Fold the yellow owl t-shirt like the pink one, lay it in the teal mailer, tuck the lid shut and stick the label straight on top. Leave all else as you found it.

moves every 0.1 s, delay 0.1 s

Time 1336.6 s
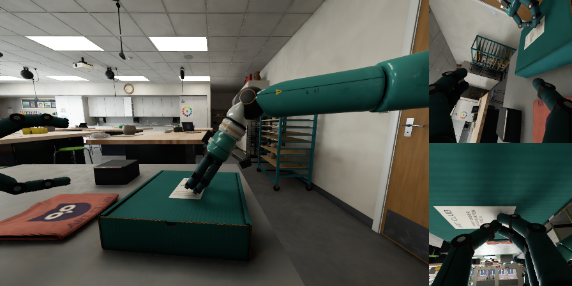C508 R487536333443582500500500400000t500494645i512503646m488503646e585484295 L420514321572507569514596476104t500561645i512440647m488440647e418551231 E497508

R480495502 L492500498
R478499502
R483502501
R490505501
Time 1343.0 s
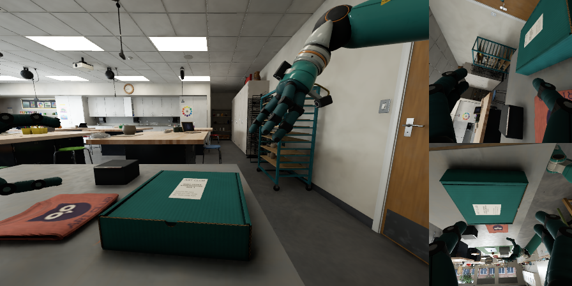C508 R527502327443582500500500400109t500436645i512562647m488562647e615466278 L417514321572506569512597478104t500561645i512440647m488440647e415551231 E497508

R519496496
R518497496
R515498496
R510498497
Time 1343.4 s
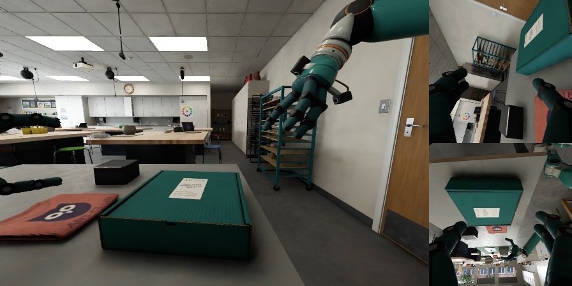C508 R535500325443582500500500400109t500436645i512562647m488562647e620464272 L417514321572506569512597478104t500561645i512440647m488440647e415551231 E497508

R505499499
hold
hold
hold
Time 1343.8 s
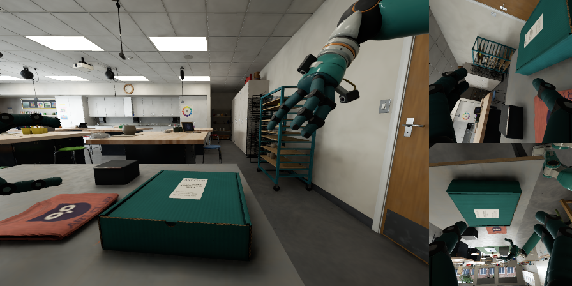C508 R536500325443582500500500400109t500436645i512562647m488562647e621464271 L417514321572506569512597478104t500561645i512440647m488440647e415551231 E497508

hold
hold
hold
hold
